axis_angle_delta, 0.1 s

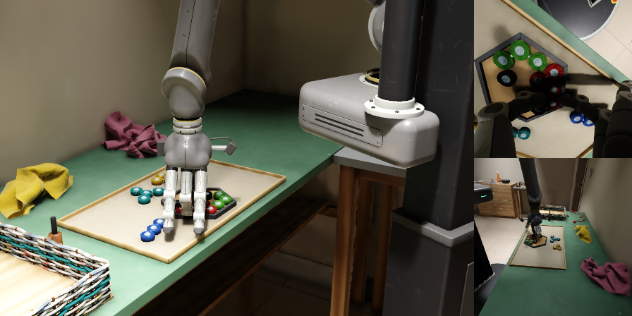R 385 260 22, -2 2 -100, -80 60 3, 21, tips 0 -23 158, 30 121 161, 0 21 160, -30 123 159. Camera -651 875 589, 76 -54 -35, -58 -81 0

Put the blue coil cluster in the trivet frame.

position: -0.1 0.3 1.1; rotation: 0.00 0.00 -1.00 2.7; gripper: 2.3; thumb: 0.0 -0.1 0.0; index: 0.0 0.4 -0.3; middle: 0.0 0.0 0.0; ring: 0.0 0.1 -0.1
